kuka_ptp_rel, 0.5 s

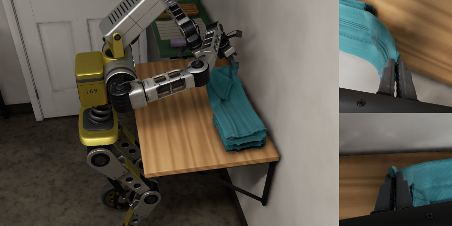R joints 99 -4 -86 62 -112 88 56, 573 66 216, 50 -4 -87, 15 -98 13, 5. L joints 120 33 -105 115 92 -68 88, 439 60 211, 38 -17 -91, -4 98 -20, 5. Torso joints 378. Base. Camera 24 -1400 1186, 13 76 -63, 99 -17 0

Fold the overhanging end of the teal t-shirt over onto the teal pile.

R: PTP_REL {A1 1.24, A2 2.52, A3 0.53, A4 2.59, A5 0.53, A6 1.60, A7 0.16}
R: GRIP(4.5)
L: PTP_REL {A1 0.54, A2 -2.52, A3 1.81, A4 -1.90, A5 1.54, A6 -0.82, A7 0.82}
L: GRIP(5.1)
